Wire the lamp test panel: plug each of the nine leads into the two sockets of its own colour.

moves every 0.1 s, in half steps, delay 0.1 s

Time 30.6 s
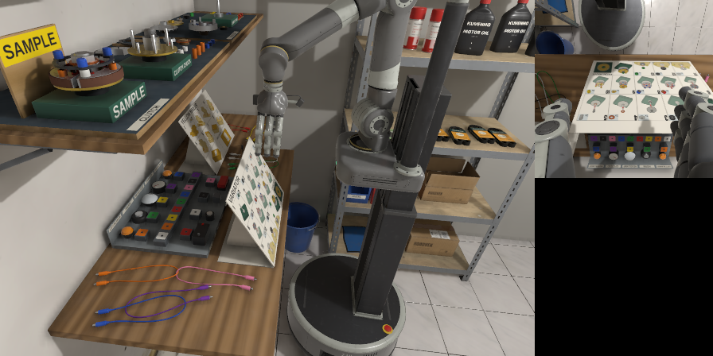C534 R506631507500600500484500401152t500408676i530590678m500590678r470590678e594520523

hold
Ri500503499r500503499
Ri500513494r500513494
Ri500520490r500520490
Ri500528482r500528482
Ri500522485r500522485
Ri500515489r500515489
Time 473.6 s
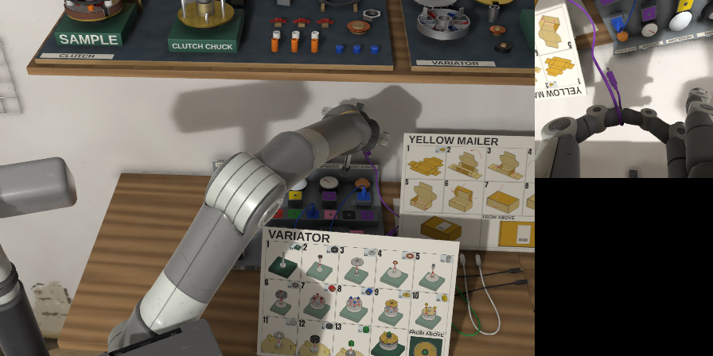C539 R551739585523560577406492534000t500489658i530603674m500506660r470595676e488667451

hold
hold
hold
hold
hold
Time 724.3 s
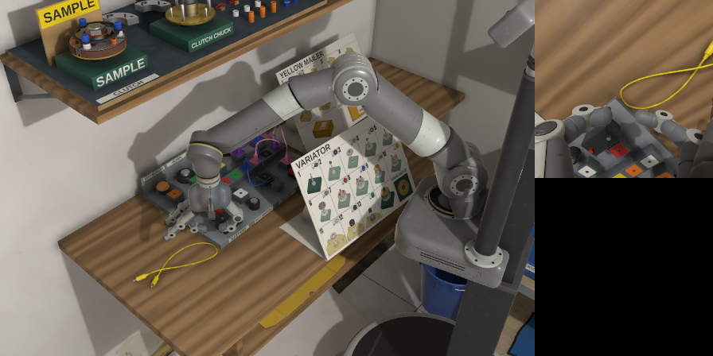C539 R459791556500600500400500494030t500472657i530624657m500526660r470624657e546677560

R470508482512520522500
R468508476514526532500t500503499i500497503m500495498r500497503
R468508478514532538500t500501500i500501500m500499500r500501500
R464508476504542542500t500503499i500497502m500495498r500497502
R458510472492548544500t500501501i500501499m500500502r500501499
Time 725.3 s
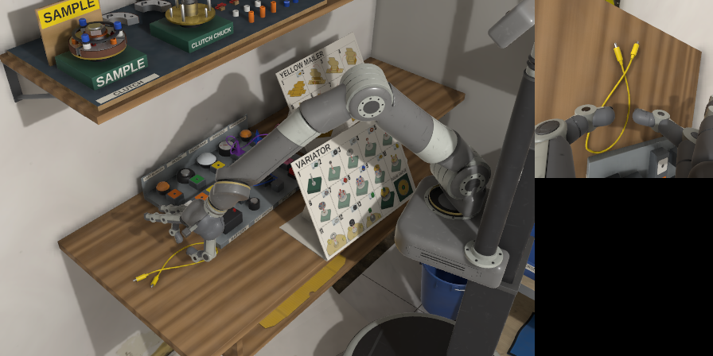C539 R438796544445583506435453560023t500475658i530623658m500522660r470623659e551674540

R462514480456522536500r500501499
R456516480450518534500e466528578
R452520476446516530500e458546598
R450524476452512524500e458556590
R456526480464508516500e462558568
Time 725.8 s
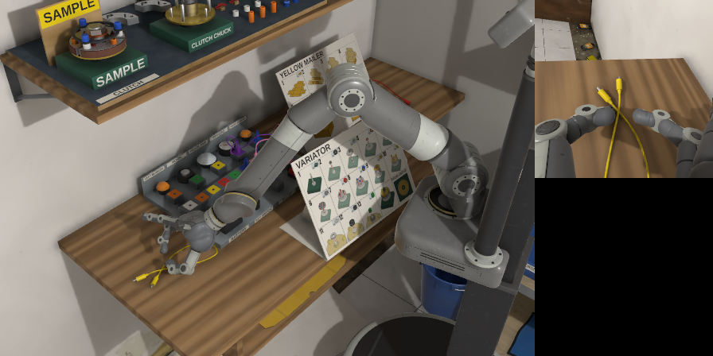C539 R425800538423563487462472588023t500476658i530624657m500522661r470625657e543680555

R474516486480502508500
hold
hold
R502502500
R500502500
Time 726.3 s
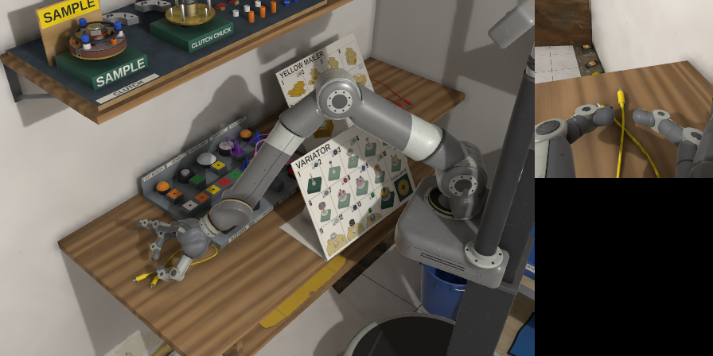C539 R421803535420557481465482592023t500476658i530624657m500522661r470625657e538688564

hold
R494504498
R482514494500502500500
R474522492
R472522492500502502500
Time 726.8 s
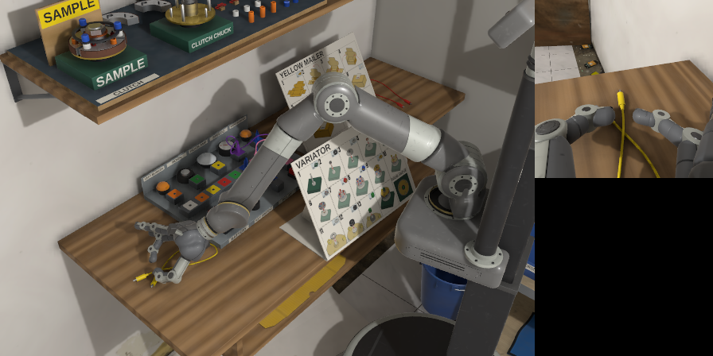C539 R417806534420557481465482592023t500476658i530624657m500522661r470625657e536692562

R472520496
R472520494500502500500
R476524494t500498501
R484528494
R492528500t500496502
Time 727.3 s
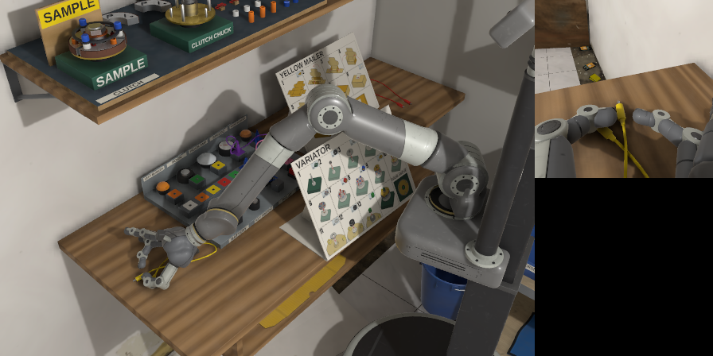C539 R410808532419556482467483593021t500478656i530624657m500522661r470625657e532699561

Rt500496503
Rt500496502
R502508500502500502500
hold
hold
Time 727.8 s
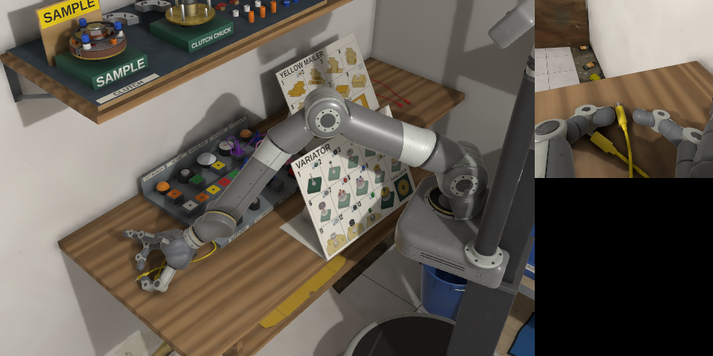C539 R410810533419556482467483593023t500476658i530624657m500522661r470625657e532700561

Rt500497502
hold
Rt500505501m500494500
R502510498t500506500
hold
Rt500504499m500494499
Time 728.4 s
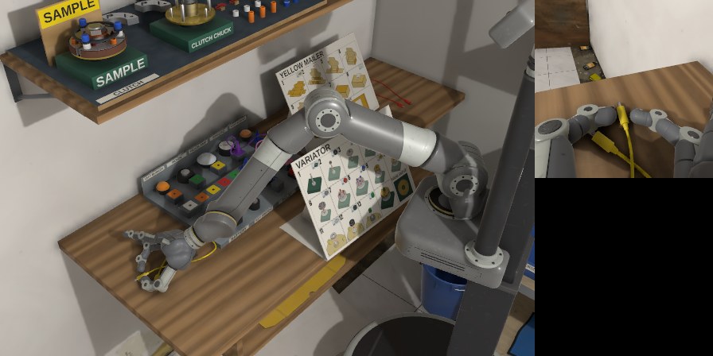C539 R410810532419556481467483593016t500479658i530624657m500518661r470625657e532700561

R500510506t500504500m500494500
hold
R500508506t500504500m500495500
Rt500505500m500495500
Rt500502499m500498499
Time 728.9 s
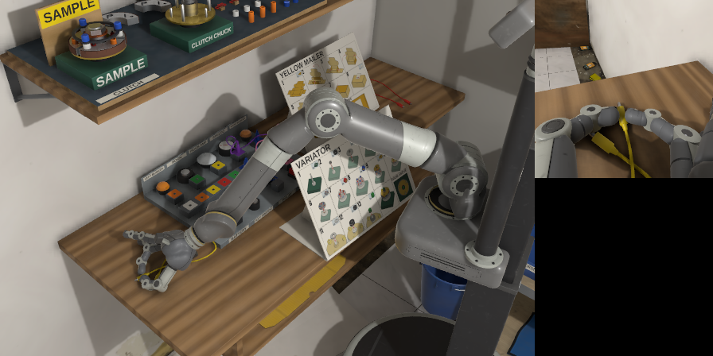C539 R410810532419556482467483593005t500482659i530624657m500511661r470625657e532700561

R500508504t500505496i500497502m500492495r500497502
Rt500510493i500493506m500484489r500494505
Rt500514491i500493506m500478485r500493506
R502504502i500492506r500492506
R502498502t500516491i500492506m500477485r500492506
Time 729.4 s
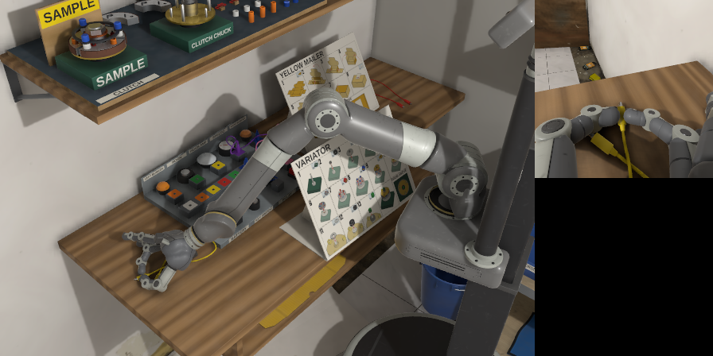C539 R410810532419556482467483593004t500482658i530618662m500510660r470619662e532700561

R502492502t500516490i500492506r500492506
R500484500t500515491i500492505m500480487r500492505
R500476500t500512492i500492505m500485491r500492505
R500472500t500509495i500492505m500490495r500492505
R500474500i500492505r500492505
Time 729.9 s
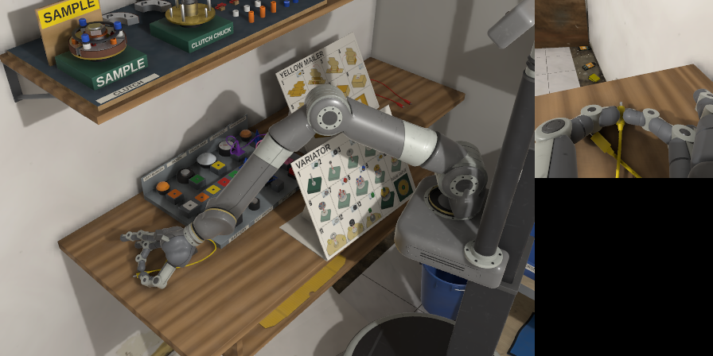C539 R410806532419556482467482593004t500482659i530606670m500509660r470607670e533697560

Ri500492504r500492505
Rt500509494i500495502r500493503
hold
Ri500497501
R508490500502500502500t500510493m500487492r500498501
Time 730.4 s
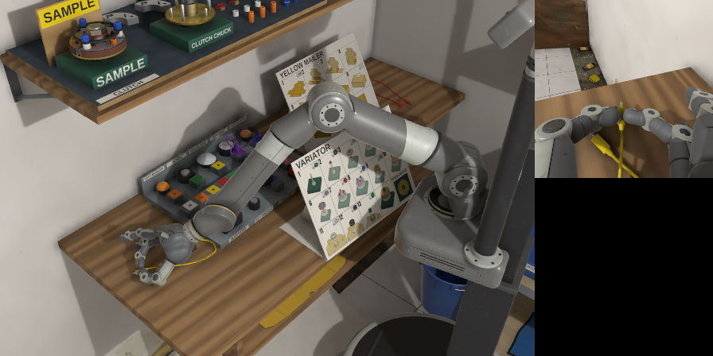C539 R410804532419556482467482593004t500482659i530598675m500510660r470597675e534695560

R520474496506496504500i500497501m500486492r500498501
R544460488518492510500
R568456482536488518500t500511493
R580456476552482522500m500485491
R580458480562478520500t500513491m500482488
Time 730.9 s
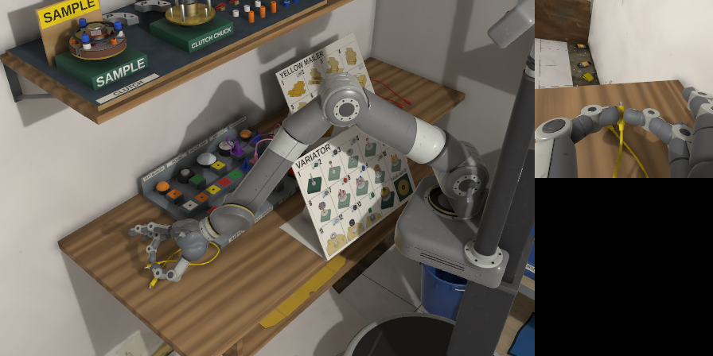C539 R424794529414549487462455580004t500482659i530594676m500510660r470595676e543682547

R574460490568478514500t500516489m500478485e560454398
R566462498572476504500t500518488m500475483e566458404
R556464504574476494500t500520486m500473480e568460420
R546466516574476484500t500521485m500472479e568464436
R538468524572474476500e564472446
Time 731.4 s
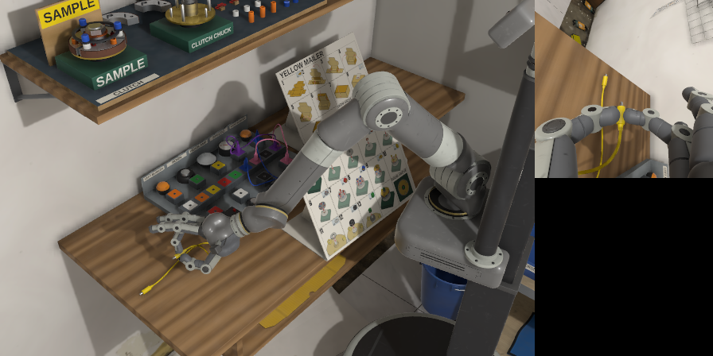C539 R441784529415553499448418524003t500482660i530594676m500509660r470595676e561670525

R530472532568472470500m500472480e554480456
R520476538564472466500
R510478542560472464500
R506482546556472462500
R502484550554470458500
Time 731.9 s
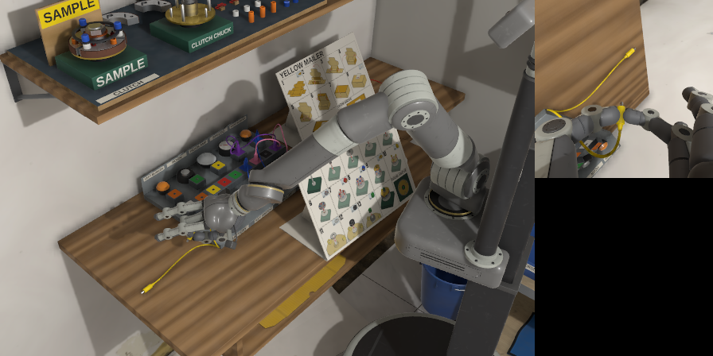C539 R447778540433573515429442461003t500482660i530594676m500509660r470595676e569666520

R498482556552468456500
R496480564550468456500
R496480580540472464500e472506536
R496478600522482478500e482496550
R499480616508490492500e490488566
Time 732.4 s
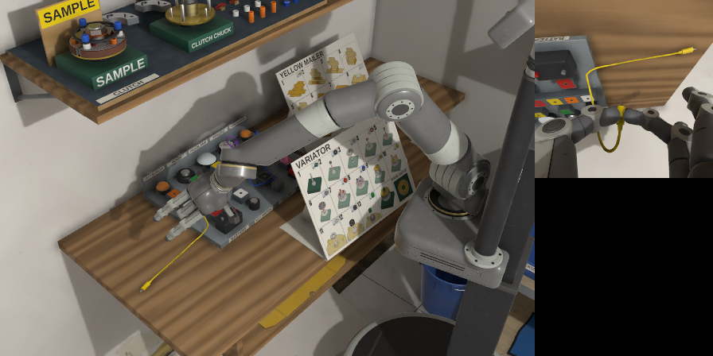C539 R446773561453583531432489427003t500482660i530594676m500509660r470595676e563666532

R499482624502492498500e494486574
R499490622500492500500
R497496620500492500500
R501502622502494500500
R503510622502494500500
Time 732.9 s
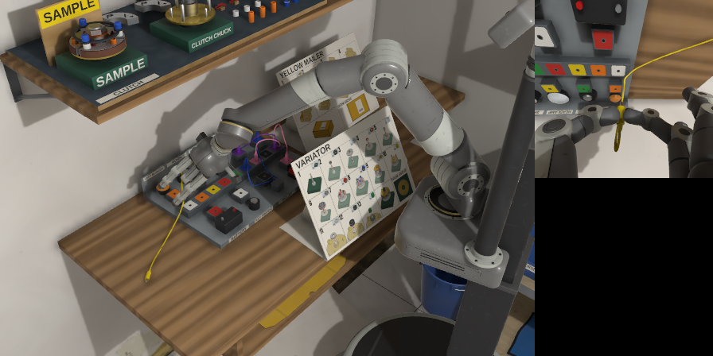C539 R445771595452583529438492422003t500482660i530594676m500509660r470595676e561664553

R507518618502494500500
R513524618502494500500t500521484m500473481
R525528614500496502500
R539534610500498506500
R546544600498498508500t500520484m500474482r500499500
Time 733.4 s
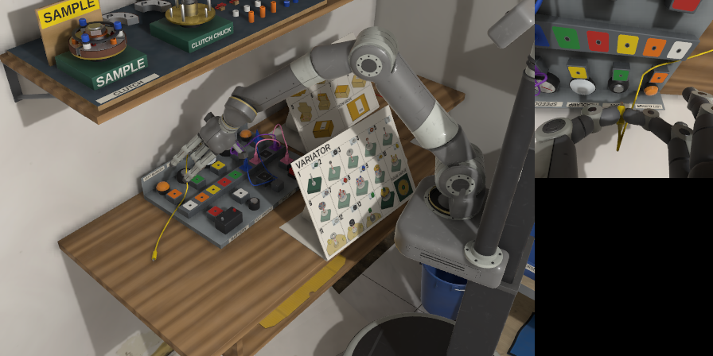C539 R450778628450582528441492419003t500482660i530594676m500509660r470595676e560667575

R550554588498500508500t500519486i500499501m500477485
R542562568498500506500t500516488i500498501m500482489r500498501
R522566534t500513490i500497501m500487493r500498501
R506552510t500512491i500499500m500488494r500499501
R500528500
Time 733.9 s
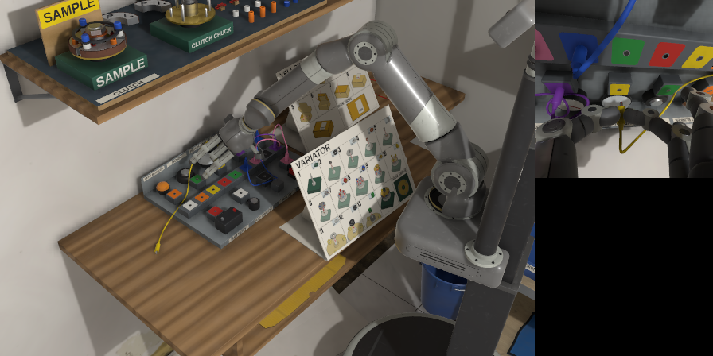C539 R458793643447580526442488419004t500483659i530592677m500510661r470593677e562671591

Rt500511494i500502499m500483490r500501500
Rr500501499
hold
R498500502496498500500i500501500
R496502508490496498500
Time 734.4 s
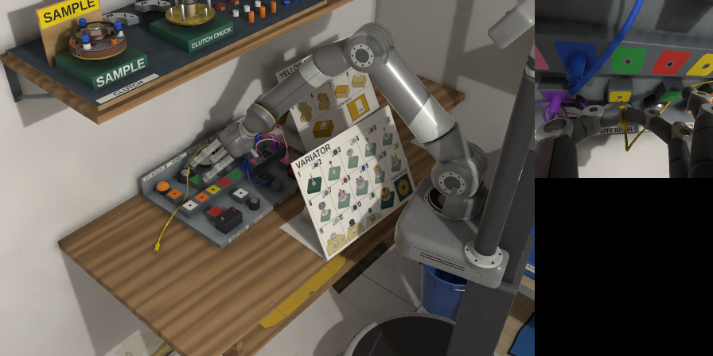C539 R458795642447581525443487419003t500485657i530594676m500511663r470593676e561673593

R496504512488496498500
R496508508t500511494m500479485r500501500
R498508500496498500500t500509495m500481487
hold
hold
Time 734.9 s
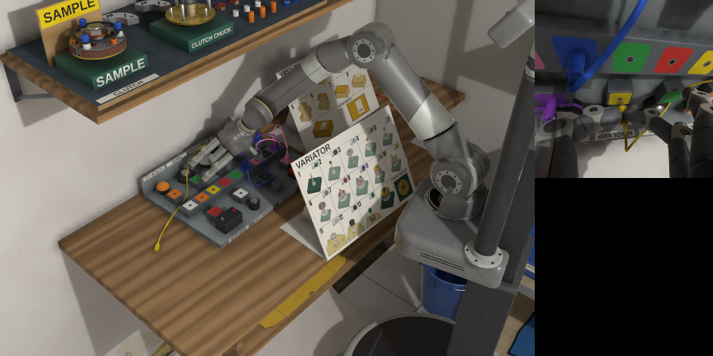C539 R457796644447583519444483419003t500485658i530594676m500511663r470595676e563676601

hold
hold
R500502500
R500504502
R498504502
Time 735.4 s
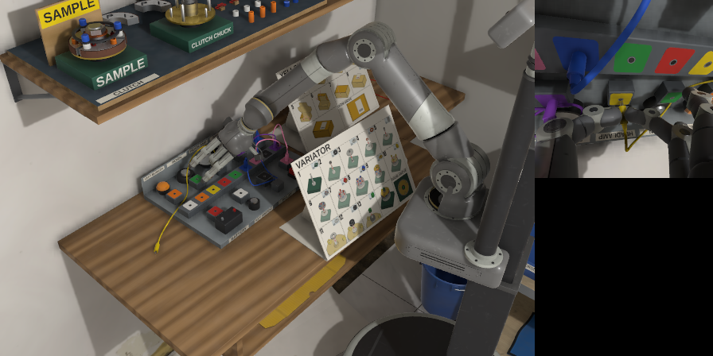C539 R457797644447583519444483419003t500485658i530594676m500511663r470595676e563676601

R500504500
R500504500
R500504500
hold
Rt500510495m500480487
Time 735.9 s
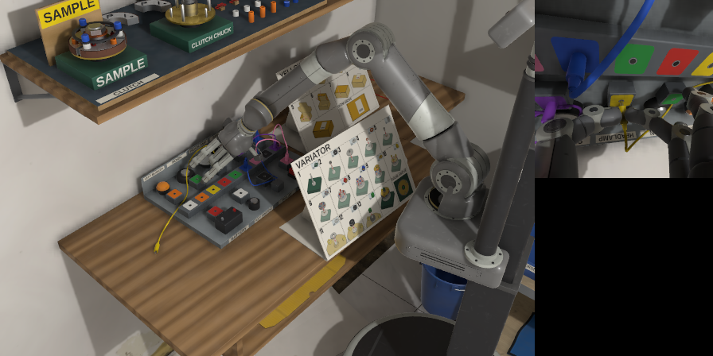C539 R457798644447583519444483419003t500485658i530594676m500511663r470595676e563676601

Rt500512493m500477484
Rt500514492m500474481
Rt500516491m500472479
Rt500517489m500469476
Rt500519488m500467473
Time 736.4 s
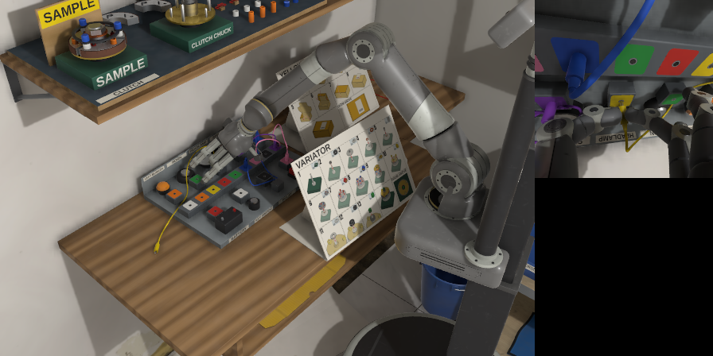C539 R457798644447583519444483419003t500485657i530594676m500512663r470595676e563676601

Rm500466472
R502502500
R502502500t500518489
hold
R502502502500502500500
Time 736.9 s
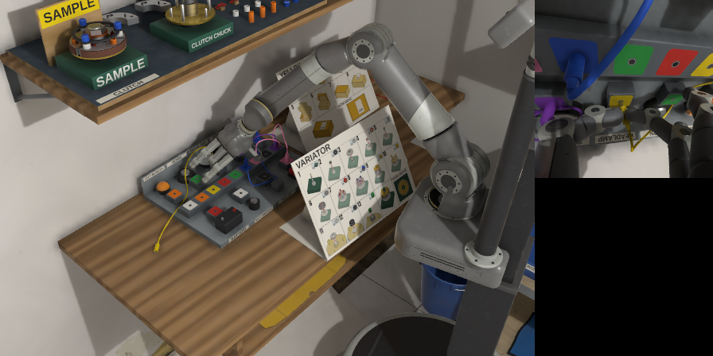C539 R457798644447582519444483419002t500488656i530594676m500513665r470595676e563676601

R502502502500506500500
R504502502500506500500
R504502502500506500500
R504504502500506498500
hold
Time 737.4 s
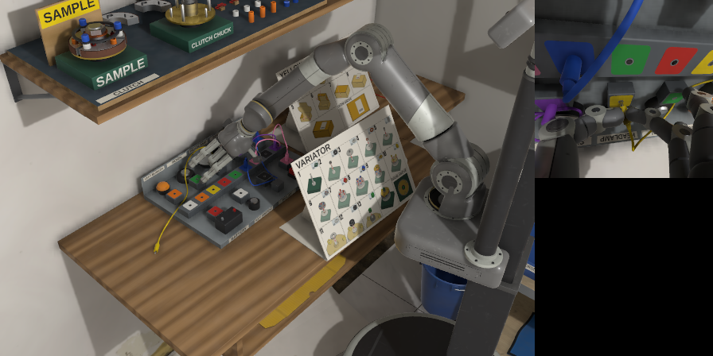C539 R457798644447582521441483421001t500488656i530594676m500513665r470595676e561676599

R502502502
Rt500514492m500470476
hold
hold
R502492498t500512493i500502499m500472478r500502499
R506482496t500503498i500513493m500486488r500513493
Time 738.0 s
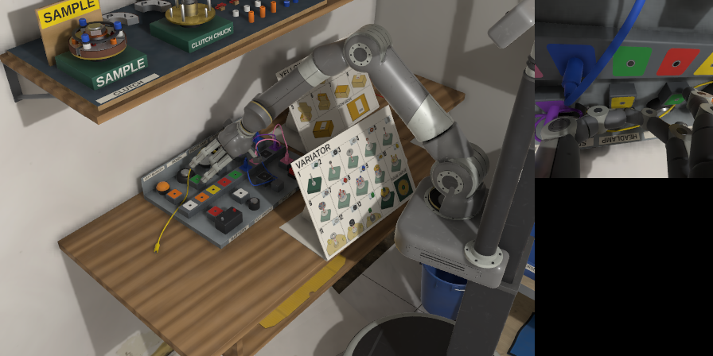C539 R457798644448583522440483422000t500491655i530594676m500507662r470595676e561676598

R510468494t500490503i500521488m500506496r500517491
R512454494t500485504i500523486m500514498r500522486
R510440490i500520486m500514499r500519487
R504432486t500491502r500514489
R494430480
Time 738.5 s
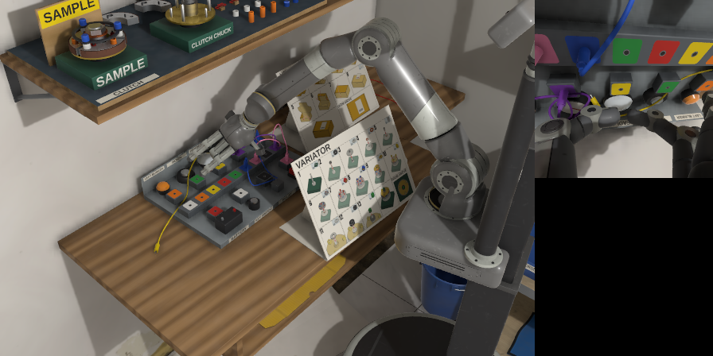C539 R460786642448583522440483422017t500479658i530621660m500519660r470620661e568668593

R486436478
R488462486i500501499r500504497
hold
Rr500504497
Rr500501499
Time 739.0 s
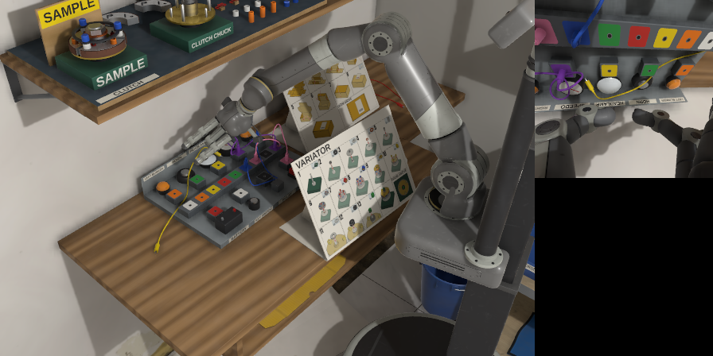C539 R458775639448583522440483422022t500476658i530624657m500522660r470624657e569665590

R498500496500502500500e494500490
R490506486494508496500e478504478
R480510474490516492500r500502498e464512468
R470516464486524488500e452520462
R466520456484530486500e444530462
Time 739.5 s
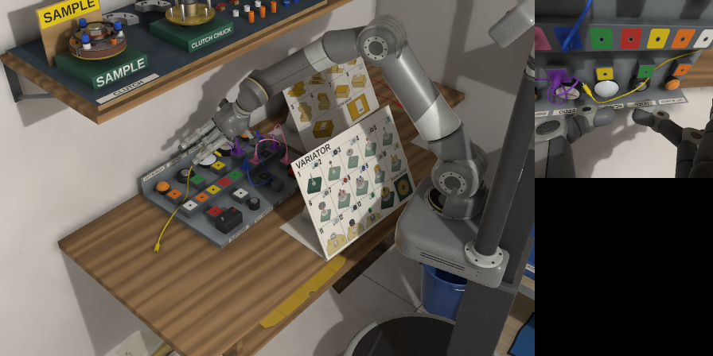C539 R455777635454586522433482428022t500476658i530625657m500522660r470622659e562667584

R464518454484530486500
R466518454482530486500
R466516452482530486500
R464516450482530486500
R464514448480530488500
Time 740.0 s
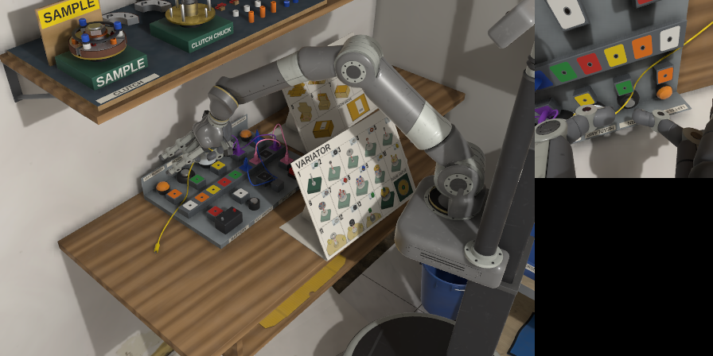C539 R446782621472595517413482455022t500476658i530625657m500522660r470623659e548679576

R466514450478530492500
R466512450476528496500
R466510448476528496500
R466510446476528496500
R468510446476528496500
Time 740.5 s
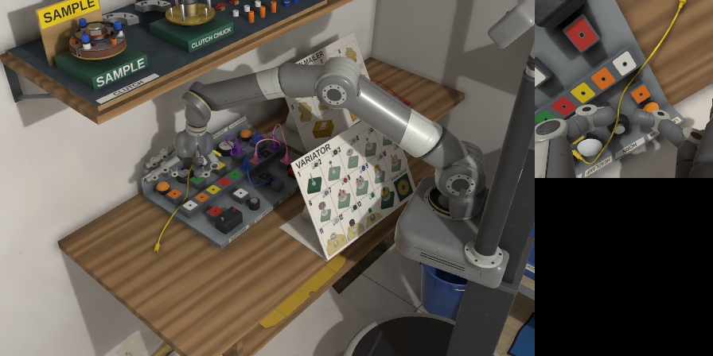C539 R437785608482598504403483483022t500476658i530625657m500522660r470623659e540689575

R468512448476530496500
R468516448476530496500
R466526442478530498500
R466536438480530500500
R470544440484530502500
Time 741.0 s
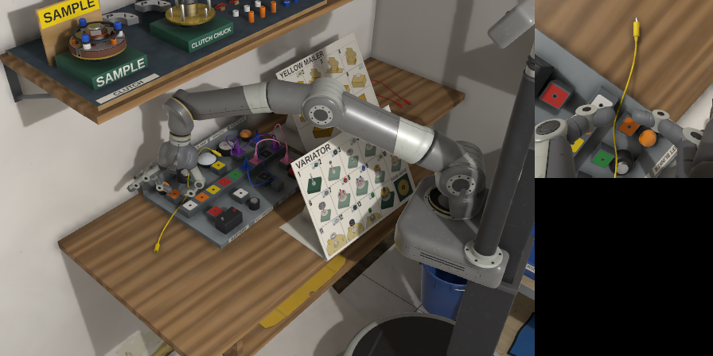C539 R428790592485598487402487515022t500476658i530625657m500522660r470623659e532703575

R474548448488528502500
R480540460490522502500
R486532472494516502500
R492516488
R498504496498502502500
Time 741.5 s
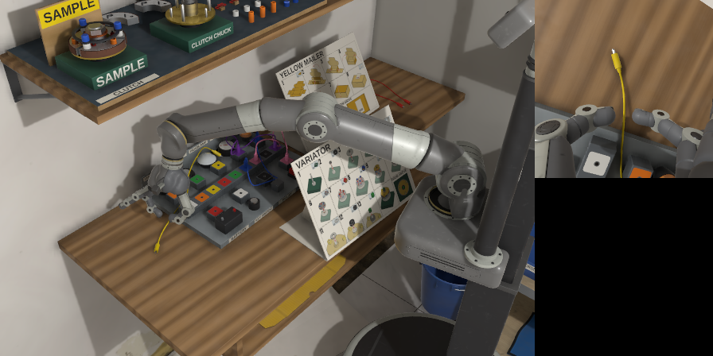C539 R422802578481596481409490539022t500476658i530625657m500522660r470623659e528711571

hold
hold
R498518498500502500500
R492538496500506498500
R490546496500506498500
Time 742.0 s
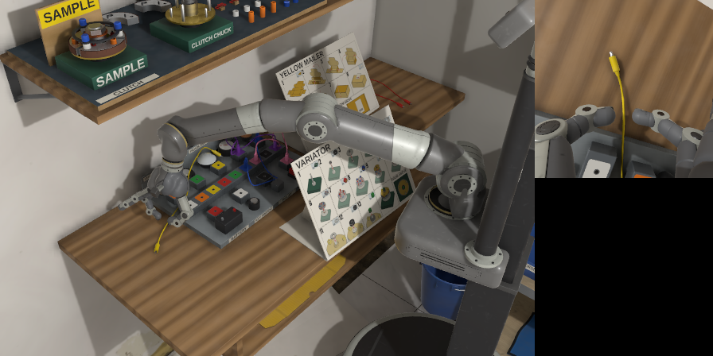C539 R421803578480596480409489541022t500476658i530625657m500522660r470623659e528711571

R492540496502506500500
R494528496
R496516496
hold
hold
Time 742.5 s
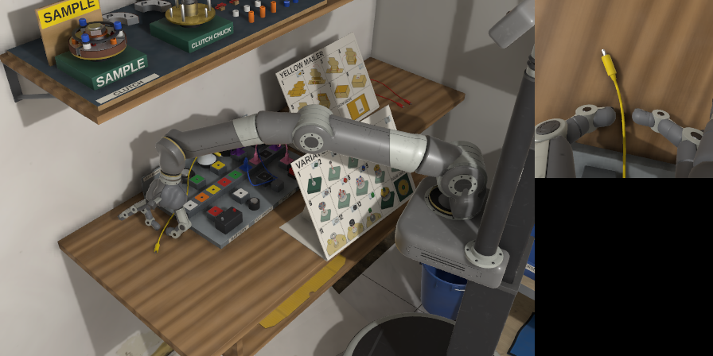C539 R419812577480596482411490544021t500477657i530625657m500522660r470623659e526718570

Rt500503501m500496500r500502498
Rm500495500
Rt500503501
Rt500503501m500495500
Rm500495500
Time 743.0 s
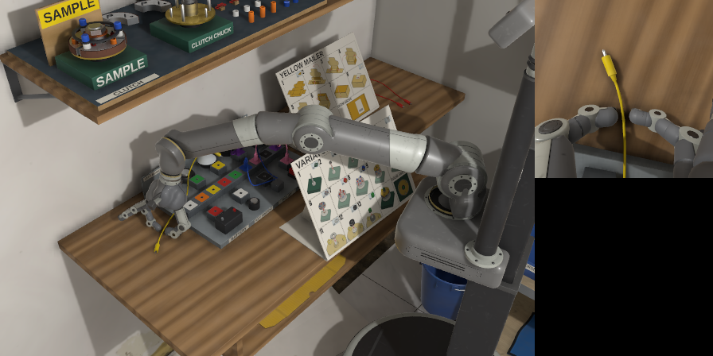C539 R419812577480596482411490544013t500480657i530625657m500517660r470622659e526718570

Rt500502501m500495500
R500508502t500503501m500495500
Rm500495500
Rt500503501m500495500
R498508504t500503501m500495500
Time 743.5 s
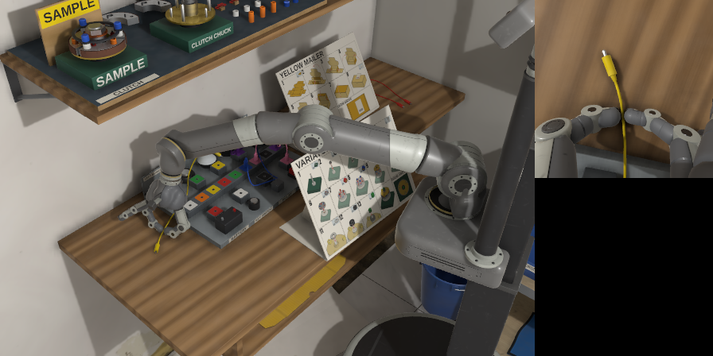C539 R419812577480596482411490544003t500483657i530625657m500510660r470622659e526718570

Rt500503501m500495500
Rt500503501m500495500
Rt500504501m500495499
R500508502t500500501m500498499
Rt500502499i500498502m500495497r500501499
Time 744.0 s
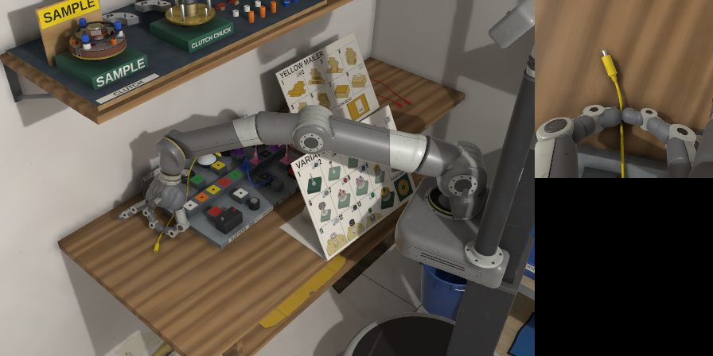C539 R419812577480596482411489544000t500486658i530625657m500507661r470622659e526718570

Rt500503498i500493506m500492495r500498502
R500508500t500504498m500490494r500493505
R500502500i500493506m500491495r500491507
R500494500t500504499i500492506r500492506
R500486502i500492506r500496503
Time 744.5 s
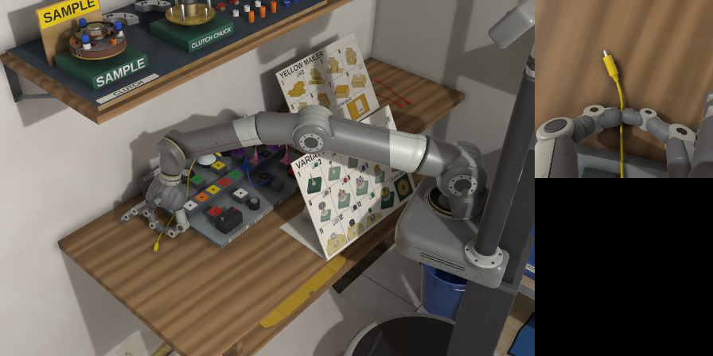C539 R419812577480596482411489544000t500486657i530617664m500506660r470611668e526718570

R502480500i500492506r500497502
R500474500i500492505m500493496
R500472500t500502499i500495503m500495497
R500482502t500501500i500501499m500496498r500502498
Ri500501499
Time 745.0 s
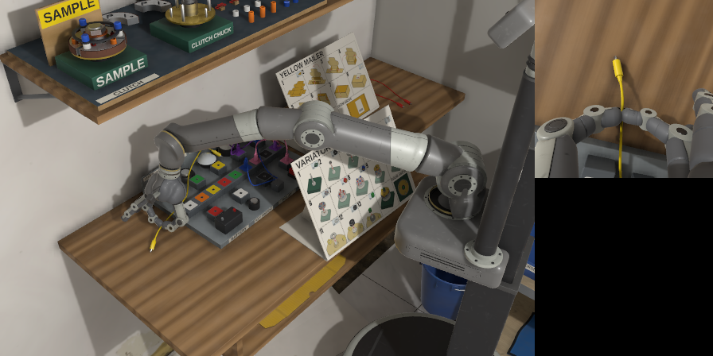C539 R419806577479596482411489544000t500486657i530606671m500506661r470608670e527715570

R500500500
Rm500495497r500499500
Rt500502499i500499500r500497501
hold
hold
R502482508506498506500r500499501
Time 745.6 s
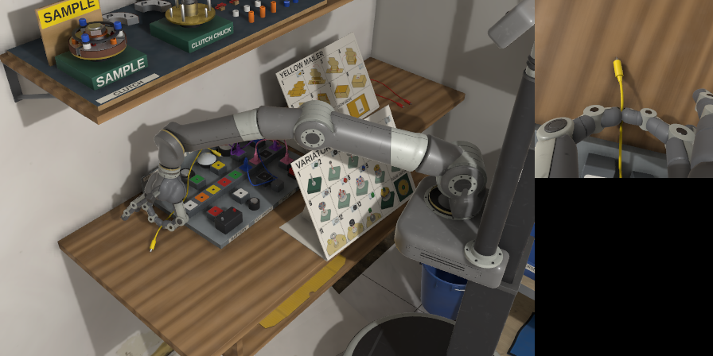C539 R419806577480596482411489544000t500486657i530606670m500506661r470606670e527715570

R504464516512496514500i500498501r500499501
R508448520516496518500t500503499i500497502m500494496r500497502
R508446522520494520500
R506442524522494520500
R504440522520494520500m500494497
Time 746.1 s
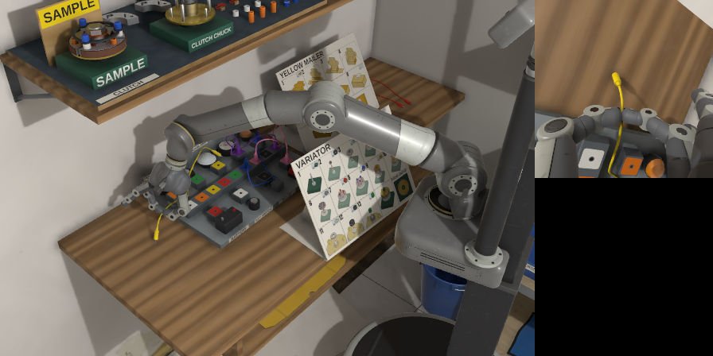C539 R420796581468594492412473539000t500486657i530604672m500506661r470604671e533698567

R502440518520494522500i500499500r500499501
R498442516520496522500
R494440512518498522500i500499500
R490438508516498522500
R486440506516498524500
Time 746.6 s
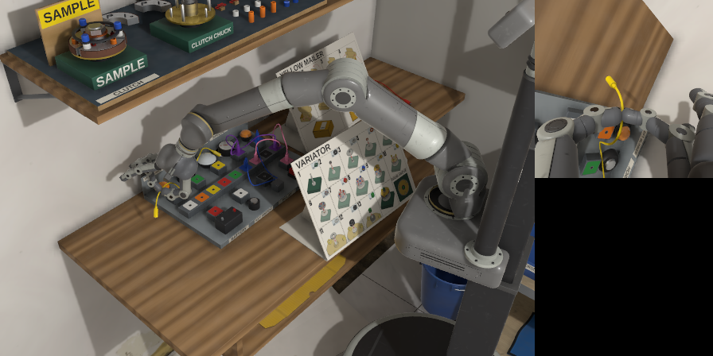C539 R419777587446584508420446527000t500486658i530602672m500506661r470603672e545679562

R482442500514498524500
R478444492512498522500m500494496r500499500
R476446486512498520500
R472450480510496518500
R468456472506496514500
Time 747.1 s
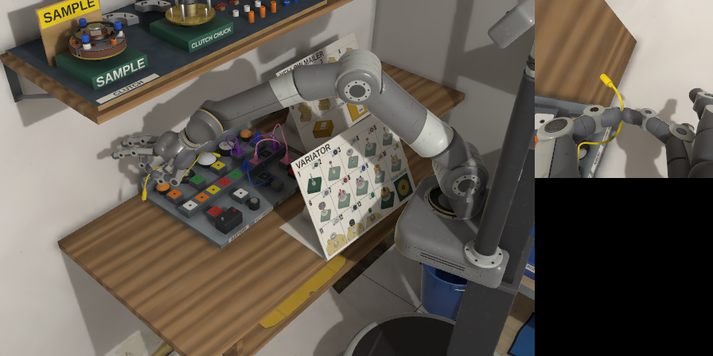C539 R413761585430569516433428517000t500486657i530602672m500506661r470602673e550673556

R468466472504496510500
R472476472504496508500
R484486482
hold
hold
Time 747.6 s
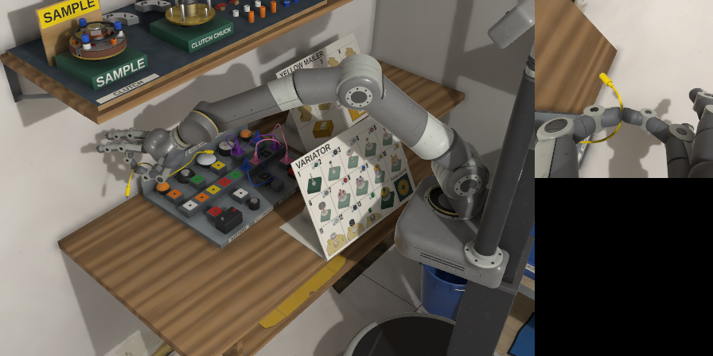C539 R406754579424564516438423513000t500486657i530602672m500506661r470602673e549674552

hold
hold
hold
hold
hold
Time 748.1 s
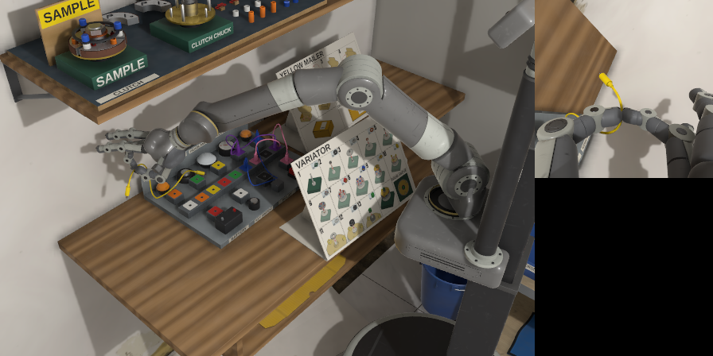C539 R406754579424564516438423513000t500486657i530602672m500506661r470602673e549674552

Rr500501500
hold
hold
hold
hold
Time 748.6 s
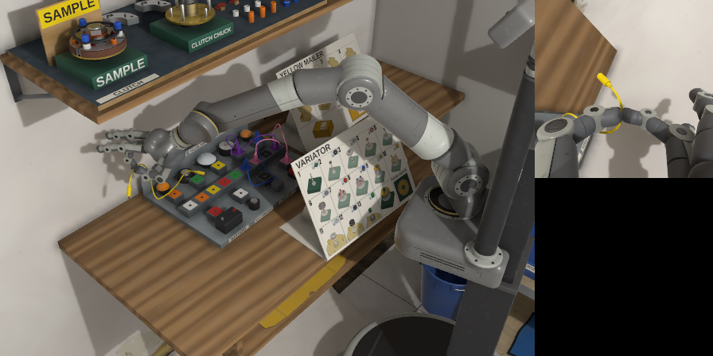C539 R406754579424564516438423513000t500486657i530602672m500506661r470603672e549674552

hold
hold
hold
hold
hold
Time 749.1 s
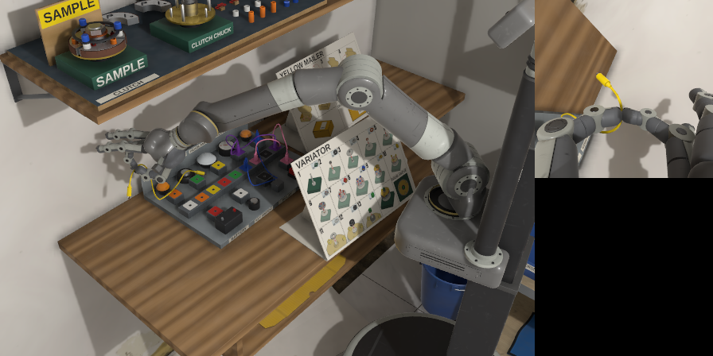C539 R406754579424564516438423513000t500486657i530602672m500506661r470603672e549674552

hold
R488492488500498502500
R476486472502496504500
R468482454504494506500
R462478442502492506500
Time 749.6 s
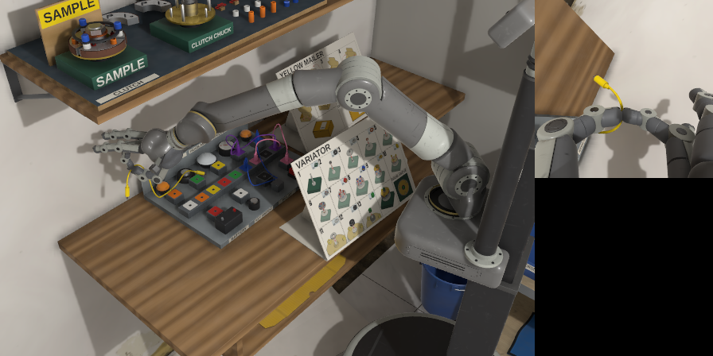C539 R403752576423562515439422512000t500486657i530602672m500506661r470603672e548675551

R462478436502492504500
R464482434500490502500
R468484430500490502500
R472484430500492500500
R478488426498490498500
